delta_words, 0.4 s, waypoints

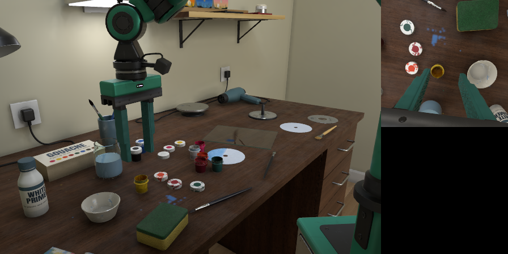R -124 260 612, 0 100 0, -64 0 -77, 56. Camera 377, -1 32 95, 100 2 0

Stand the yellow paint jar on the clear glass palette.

R left 2 down 31 away 17 ccw 2
